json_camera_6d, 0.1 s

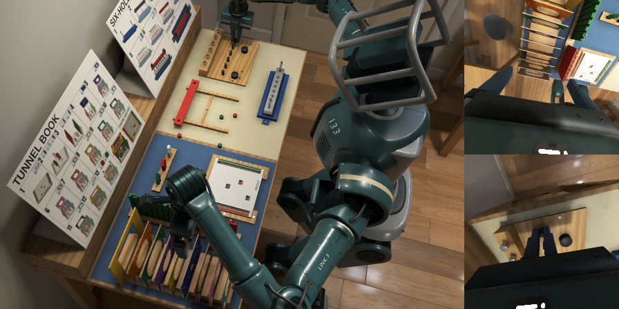R 14 -435 1749, -5 54 84, 96 25 -10, 10. L -93 170 1055, -3 54 84, 26 -81 53, 110. Base. Camera 2067, 4 -54 -84
{"right": {"position": [0.014, -0.435, 1.749], "rotation": [0.269, -0.800, 0.536, 0.962, 0.255, -0.102], "gripper": 0.010}, "left": {"position": [-0.093, 0.170, 1.055], "rotation": [-0.966, -0.230, 0.117, 0.257, -0.809, 0.529], "gripper": 0.110}, "base": [0.000, 0.000, 0.000]}

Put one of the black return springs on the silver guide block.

{"right": {"position": [0.014, -0.435, 1.749], "rotation": [0.269, -0.800, 0.536, 0.962, 0.255, -0.102], "gripper": 0.000}, "left": {"position": [-0.093, 0.170, 1.056], "rotation": [-0.966, -0.230, 0.117, 0.257, -0.809, 0.529], "gripper": 0.110}, "base": [0.000, 0.000, 0.000]}
